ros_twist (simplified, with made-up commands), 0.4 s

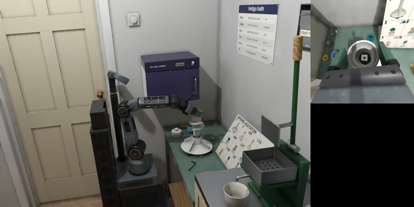R 478 -60 282, 83 14 -55, 17 -99 0, 77. Base. Camera 8 -1577 963, 12 93 -36, 99 -15 -6

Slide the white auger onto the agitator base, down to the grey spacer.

twist: {linear: {x: 0.001, y: 0.001, z: -0.097}, angular: {x: 0.00, y: 0.00, z: 0.00}}
gripper: {position: 0.066}
cmd_vel: {linear: {x: 0.000, y: 0.000}, angular: {z: 0.000}}
